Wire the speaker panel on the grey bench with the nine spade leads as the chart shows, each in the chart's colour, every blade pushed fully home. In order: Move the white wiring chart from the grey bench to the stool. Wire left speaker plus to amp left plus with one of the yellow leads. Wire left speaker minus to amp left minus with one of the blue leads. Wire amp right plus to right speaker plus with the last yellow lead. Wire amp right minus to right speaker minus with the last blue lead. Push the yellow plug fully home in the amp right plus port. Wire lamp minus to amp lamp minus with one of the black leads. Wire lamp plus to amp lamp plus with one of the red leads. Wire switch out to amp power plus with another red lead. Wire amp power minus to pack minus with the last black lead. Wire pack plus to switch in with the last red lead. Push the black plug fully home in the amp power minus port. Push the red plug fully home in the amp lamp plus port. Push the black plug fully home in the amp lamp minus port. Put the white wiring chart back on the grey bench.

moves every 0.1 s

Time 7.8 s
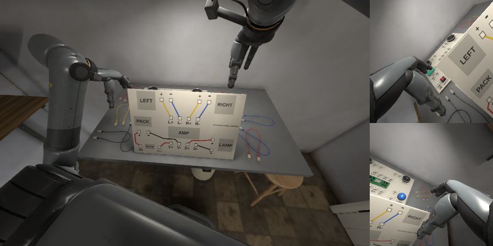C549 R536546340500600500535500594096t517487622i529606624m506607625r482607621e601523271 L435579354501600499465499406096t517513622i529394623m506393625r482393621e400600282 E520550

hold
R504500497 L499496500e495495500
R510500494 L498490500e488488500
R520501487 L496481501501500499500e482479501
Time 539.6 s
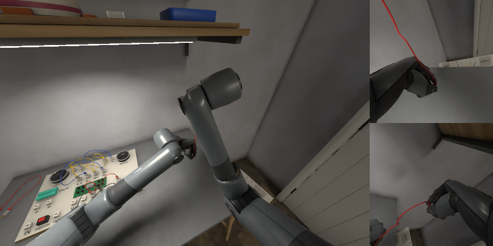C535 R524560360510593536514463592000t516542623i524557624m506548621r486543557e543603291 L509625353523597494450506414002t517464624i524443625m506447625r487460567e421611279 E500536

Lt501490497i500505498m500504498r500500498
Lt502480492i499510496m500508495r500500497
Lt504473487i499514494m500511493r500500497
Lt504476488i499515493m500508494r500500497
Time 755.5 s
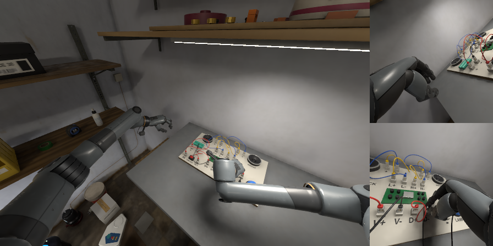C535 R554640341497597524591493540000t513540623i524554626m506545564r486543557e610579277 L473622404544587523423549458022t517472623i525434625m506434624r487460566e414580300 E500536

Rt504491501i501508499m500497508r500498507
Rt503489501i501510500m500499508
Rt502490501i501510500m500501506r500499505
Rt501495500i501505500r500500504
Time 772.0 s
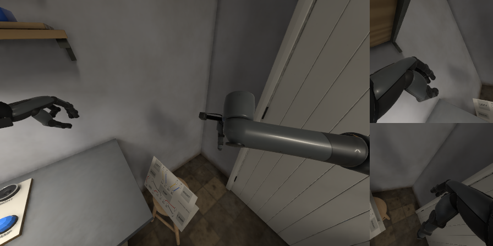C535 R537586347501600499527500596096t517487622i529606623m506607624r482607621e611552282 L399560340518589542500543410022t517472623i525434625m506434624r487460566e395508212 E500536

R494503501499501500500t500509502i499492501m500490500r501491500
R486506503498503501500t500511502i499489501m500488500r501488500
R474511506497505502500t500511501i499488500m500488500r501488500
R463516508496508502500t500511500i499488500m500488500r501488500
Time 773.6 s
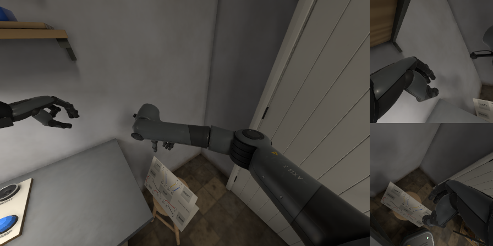C535 R468616360479595477565531569046t517515624i526578624m506578624r485579621e544564310 L399560340518589542500543410022t517472623i525434625m506434624r487460566e395508212 E500536

R494503502500502502500m500501500e494495500
R500500501500501501500
R501499501
hold
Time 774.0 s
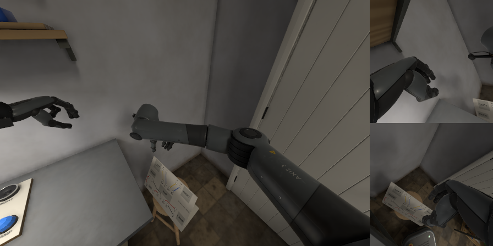C535 R467617361478595477566532568047t517515624i526578625m506579624r485579621e541563310 L399560340518589542500543410022t517472623i525434625m506434624r487460566e395508212 E500536

R499500500
hold
R500503500e501503500 L500502500e500503500
R501507500e501507500 L500507500e500507500
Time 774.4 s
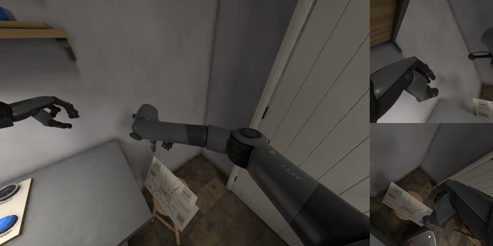C535 R467617361478595477566532568047t517515624i526578625m506579624r485579621e541562310 L399560340518589542500543410022t517472623i525434625m506434624r487460566e395507212 E500536

R501511500e501512500 L501512500e501512500
R500515500e501516500 L501516500e501516500
R500519500e500520500 L500519500e500520500
R500523500e500522500 L499523500e498522500
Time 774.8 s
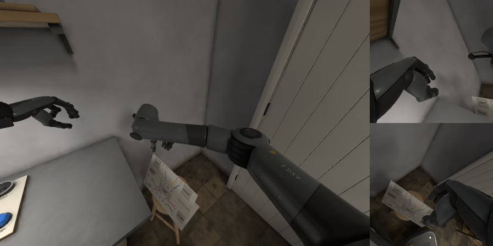C535 R467617361478595477566532568047t517515624i526578625m506579624r485579621e541562310 L399561340518589542500543410022t517472623i525434625m506434624r487460566e395507212 E500536

R500528500e500524499 L500527500e496525500
R500524500e500523500 L500524500e498523500
R500522500e500522500 L500522500e499522500
R500521500e500521500 L501521499e500521500
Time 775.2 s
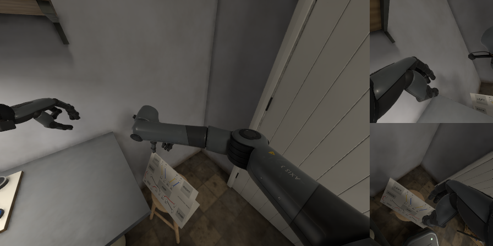C535 R467618361478595477566532568047t517515624i526578625m506579624r485579621e541564310 L399562340518589542500543410022t517472623i525434625m506434624r487460566e394509212 E500536

R500520499e500520500 L501519499e501520500
R500519499e501520500 L500519500e501520500
R500520500e501521500 L500521500e500521500
R500522500e500522500 L500523500e499522500
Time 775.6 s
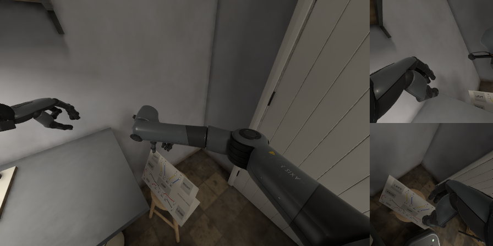C535 R467618361478595477566532568047t517515624i526578625m506579624r485579621e541562310 L399562340518589542500543410022t517472623i525434625m506434624r487460566e394508212 E500536

R500521500e500521500 L500521500e500521500
R500521500e500521500 L500521500e500521500
R501520500e501521500 L500520500e501521500
R500521500e501522500 L501521500e501521500
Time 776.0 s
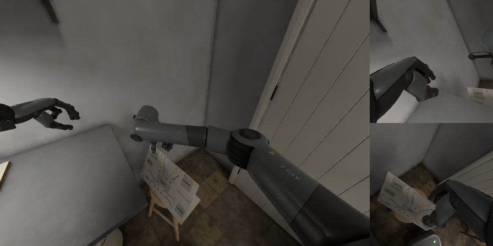C535 R467618360478595477566532568047t517515624i526578625m506579624r485579621e541563310 L399562340518589542500543410022t517472623i525434625m506434624r487460566e394509212 E500536

R500521500e500522500 L500521500e500521500
R500522500e500522500 L500522500e499522500
R500522500e500521500 L500521500e500522500
R500521500e500521500 L501520500e501521500
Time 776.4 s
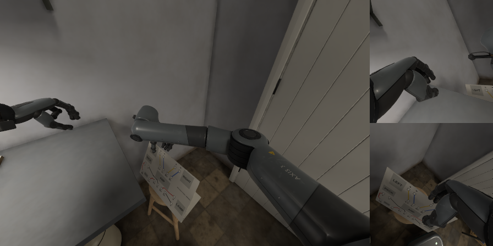C535 R467619361478595477566532568047t517515624i526578625m506579624r485579621e541563310 L399562340518589542500543410022t517472623i525434625m506434624r487460566e394509212 E500536

R500521500e501522500 L500521500e500521500
R501521500e501522500 L500522499e500521500
R500521500e501521500 L500521499e500521500
R500520500e500520500 L500520500e500521500
